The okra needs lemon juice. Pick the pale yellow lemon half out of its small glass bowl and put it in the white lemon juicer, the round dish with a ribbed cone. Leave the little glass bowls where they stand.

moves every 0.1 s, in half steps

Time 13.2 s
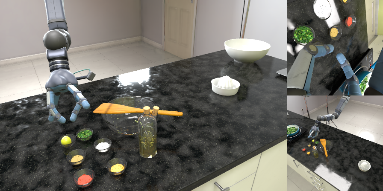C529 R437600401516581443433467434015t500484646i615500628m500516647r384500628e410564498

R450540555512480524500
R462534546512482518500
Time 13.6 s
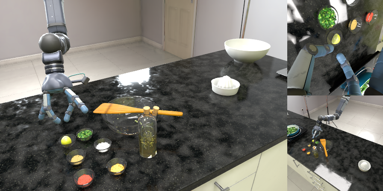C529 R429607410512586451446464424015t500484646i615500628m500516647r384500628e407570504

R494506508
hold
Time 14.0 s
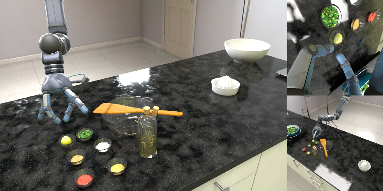C529 R429607411512587452447464423015t500484646i615500628m500516647r384500628e407570504

R509518467511476515500
R512518457513472517500
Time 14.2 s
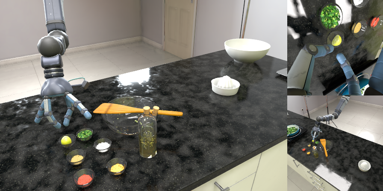C529 R430609406511590457458465416015t500484646i615500628m500516647r384500628e407565499

R513520465512474514500
R509524474509484509500
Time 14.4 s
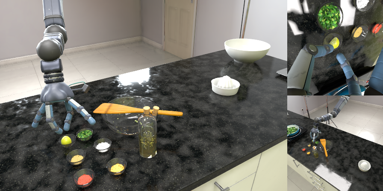C529 R431612403510592462467467411015t500484646i615500628m500516647r384500628e408558492

R504532484506494505500
R504530491
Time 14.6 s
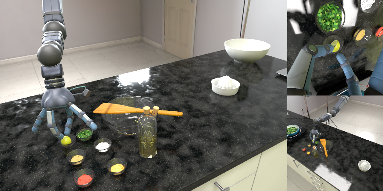C529 R432616401509593464469468410015t500484646i615500628m500516647r384500628e409554489

R503520492
R501516496
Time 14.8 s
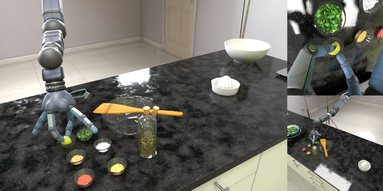C529 R432618401509593464469468410015t500484646i615500628m500516647r384500628e410552488

R501510496
hold
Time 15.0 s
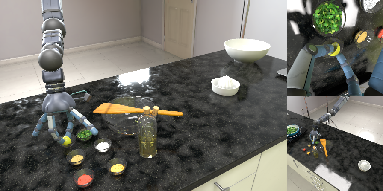C529 R432618400509593464469468410015t500484646i615500628m500516647r384500628e410551487

hold
hold
Rt500506500m500494500
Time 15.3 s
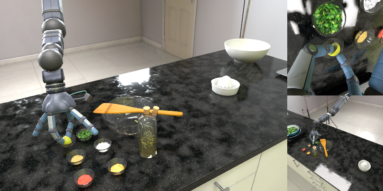C529 R432618400509593464469468410015t500485646i615500628m500516647r384500628e410551487

hold
hold
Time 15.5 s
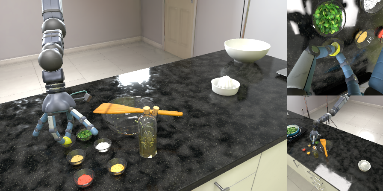C529 R432618400509593464469468410010t500488647i615500628m500514648r384500628e410551487

hold
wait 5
R500496500
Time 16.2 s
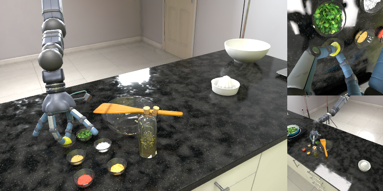C529 R432618400509593464469468410009t500488647i615500628m500514648r384500628e410551487

R500492500
R500486500
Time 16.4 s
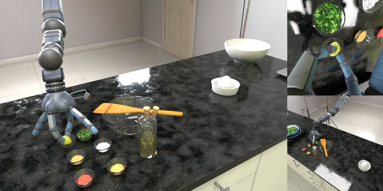C529 R432617400509593464469468410009t500488647i615500628m500513648r384500628e410551487

R500478503
R500468503
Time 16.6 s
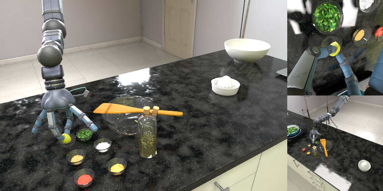C529 R432614401509593464469468410009t500488647i615500628m500513648r384500628e410552488

R502462501
R501460498
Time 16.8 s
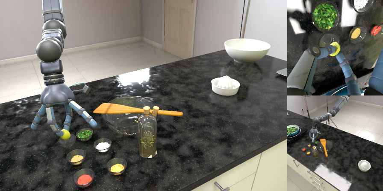C529 R432610401509593464469468410009t500488647i615500628m500513648r384500628e410552488

R500466500
R500480500
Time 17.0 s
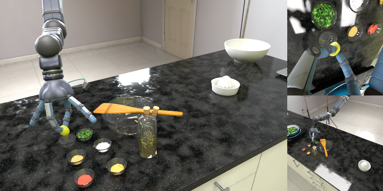C529 R432607401509593464469468411009t500488647i615500628m500513648r384500628e410552488

hold
hold
R500500500
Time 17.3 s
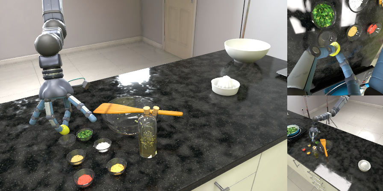C529 R432607401509593464469468410009t500488647i615500628m500513648r384500628e410552488

R500496500498500499500
R502482504492502497500
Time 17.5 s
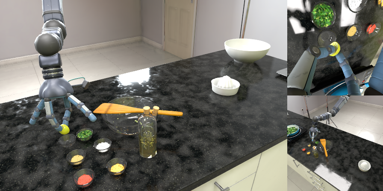C529 R432606401510592463468467411009t500488647i615500628m500513648r384500628e410553488

R507466510486502495500
R524452525480498493500
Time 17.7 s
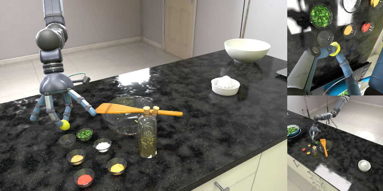C529 R434601402511590457467463413009t500488647i615500628m500513648r384500628e410556491

R540444536477496491500
R561448549478492489500
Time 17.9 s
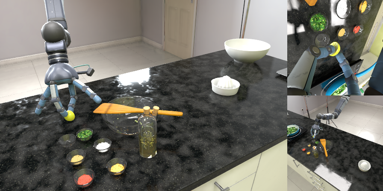C529 R439595406516585450467456416009t500488647i615500628m500513648r384500628e410562497

R573454553483490490500
R581464556487488491500
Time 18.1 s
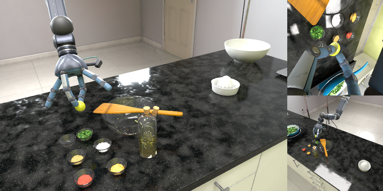C529 R447590412521581445469452418009t500488647i615500628m500513648r384500628e412567502

R586472555490486490500
R591478556493486493500
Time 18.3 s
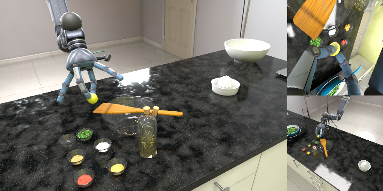C529 R457587418526578444472451418009t500488647i615500628m500513648r384500628e415569506

R591484556495486494500
R589488554496486492500
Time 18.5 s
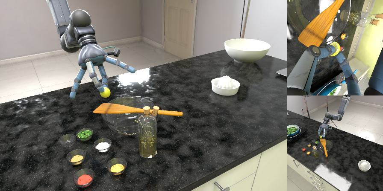C529 R466585424531577444475450417009t500488647i615500628m500513648r384500628e418570509

R592492557497484493500
R594494558499484494500
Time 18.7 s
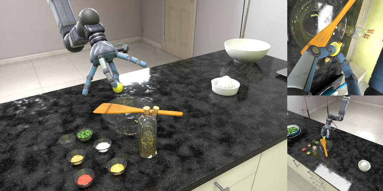C529 R476584430536575445479450416009t500488647i615500628m500513648r384500628e421571512

R591496558499484494500
R589500562499484494500
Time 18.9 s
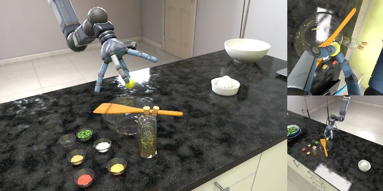C529 R486584436541574447483450415009t500488647i615500628m500513648r384500628e424571514

R588502563501484496500
R586502565501484496500
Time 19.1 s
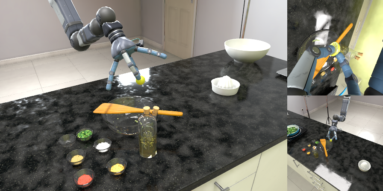C529 R495584443545574450487450414009t500488647i615500628m500513648r384500628e427571516

R586500565501484496500
R584502568502484497500
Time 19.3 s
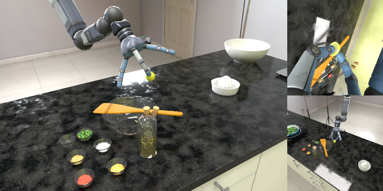C529 R505584450549573453492451413009t500488647i615500628m500513648r384500628e430571519

R584504568504484498500
R583506570504484498500
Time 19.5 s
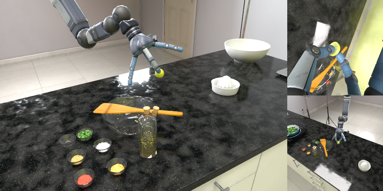C529 R514585457552574458496452412009t500488647i615500628m500513648r384500628e434570521

R583508570504486498500
R583512570506486499500
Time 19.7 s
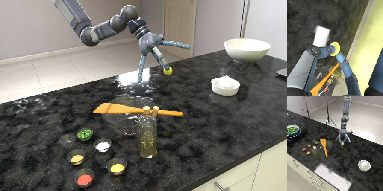C529 R523586465555574462501454411009t500488647i615500628m500513648r384500628e438568523

R584514565506486502500
R576514552506488505500
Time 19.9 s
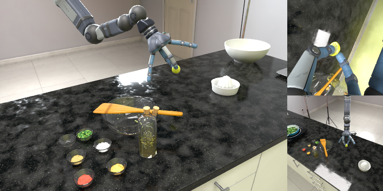C529 R532588472556576466506456411009t500488647i615500628m500513648r384500628e442566525

R566516538506490505500
R549516521505494506500
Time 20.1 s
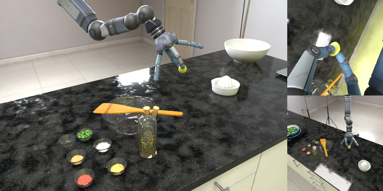C529 R538590475555578470509458410009t500488647i615500628m500513648r384500628e447562525

R535514506504496508500
R520508500504498505500
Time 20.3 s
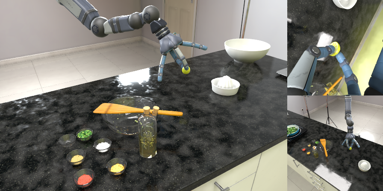C529 R542591476553580471512460409009t500488647i615500628m500513648r384500628e451558525

hold
hold
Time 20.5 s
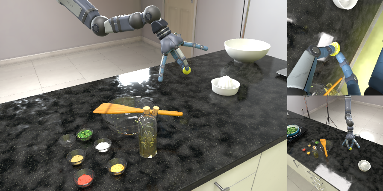C529 R542591476553580472512460409009t500488647i615500628m500513648r384500628e451557524

hold
B500501500
B500508500
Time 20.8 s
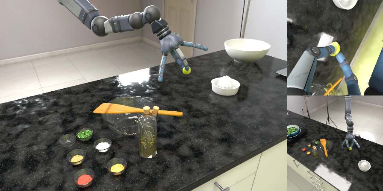C529 R542591476553580472512460409009t500488647i615500628m500513648r384500628e451557524

B500520500
B500533500
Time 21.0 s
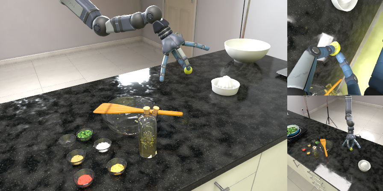C529 R545591477553580472512460409009t500488647i615500628m500513648r384500628e454557526

B500545499
B500554499
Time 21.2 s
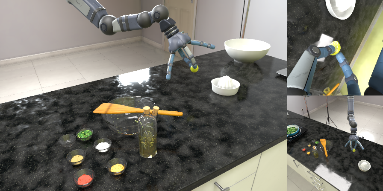C529 R553591481553580472512460409009t500488647i615500628m500513648r384500628e463557530

B500560499
B500561500
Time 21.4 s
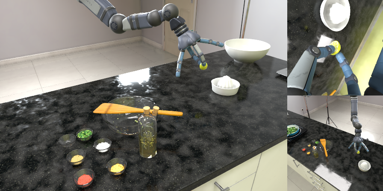C529 R564591487553580472512460409009t500488647i615500628m500513648r384500628e474557536

B500559500
B500553499
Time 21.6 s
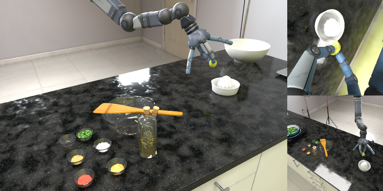C529 R576591494553580472512460409009t500488647i615500628m500513648r384500628e486557542

B500544499
B500533500
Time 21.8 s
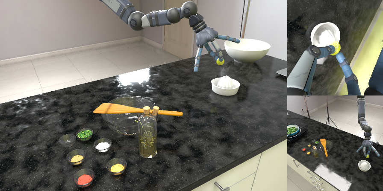C529 R585591498553580472511460409009t500488647i615500628m500513648r384500628e495557547

B500520500
hold
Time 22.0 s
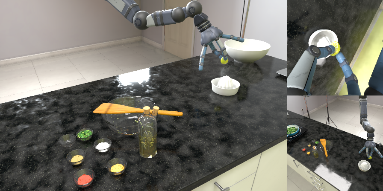C529 R590591501553580472511460409009t500488647i615500628m500513648r384500628e499557550

hold
hold
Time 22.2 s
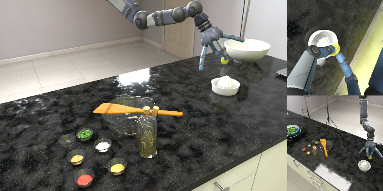C529 R589591501553580472511460409009t500488647i615500628m500513648r384500628e499557550

hold
hold
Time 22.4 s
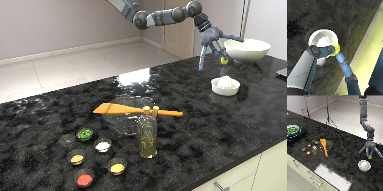C529 R589591501553580472511460409009t500488647i615500628m500513648r384500628e499557550

R500506500
R500512500
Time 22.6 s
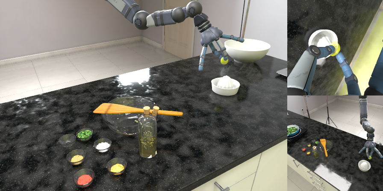C529 R589592501553580472511460409009t500488647i615500628m500513648r384500628e499557550

R500520500
R500522500
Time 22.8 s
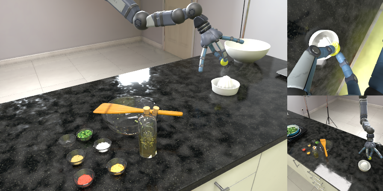C529 R589594501553580472511460409009t500488647i615500628m500513648r384500628e499557550

R500522500
R500520500
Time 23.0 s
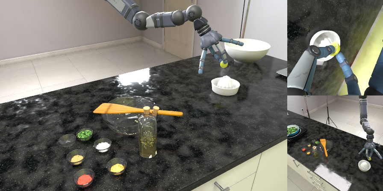C529 R589596501553580472511460409009t500488647i615500628m500513648r384500628e498558550

R500516500
R500512500
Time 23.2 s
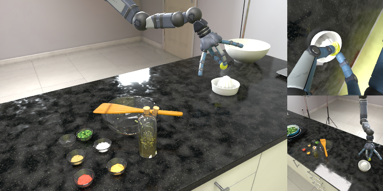C529 R589598501553580472511460409009t500488647i615500628m500513648r384500628e498558550

hold
hold
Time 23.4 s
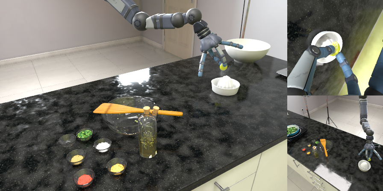C529 R589599501553580472511460409009t500488647i615500628m500513648r384500628e498558550

hold
hold
R502526501501500506500
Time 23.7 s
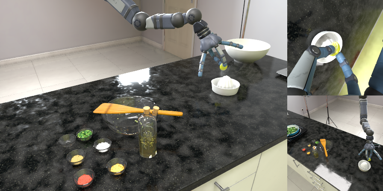C529 R589599501553580472511460409009t500488647i615500628m500513648r384500628e498558550

R503552500503500510500
R503552500
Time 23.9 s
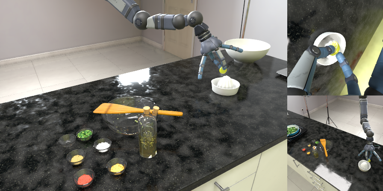C529 R589604501550582472513462409009t500488647i615500628m500513648r384500628e499556550

R500540497
R498530499502500501500
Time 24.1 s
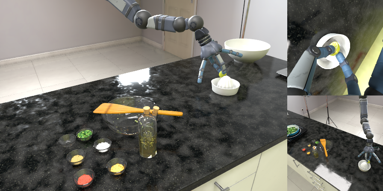C529 R589609501549583473513462408009t500488647i615500628m500513648r384500628e500556550

R501522498
R501516498
